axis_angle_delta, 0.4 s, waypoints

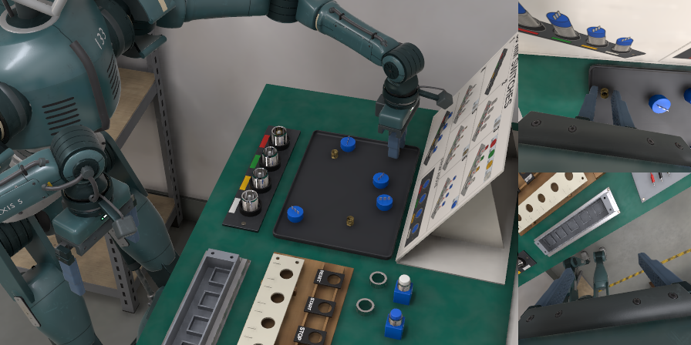R 379 -243 240, 0 0 -100, 0 -100 0, 110. L 523 423 25, 1 0 -100, 14 -99 0, 24. Base. Camera 1076 -783 1195, -44 58 -68, 82 57 -4

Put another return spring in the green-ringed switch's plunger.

right position: 0.0 0.0 0.0
left position: 0.0 0.0 -0.1; rotation: 0.36 -0.90 -0.24 0.1; gripper: 1.1
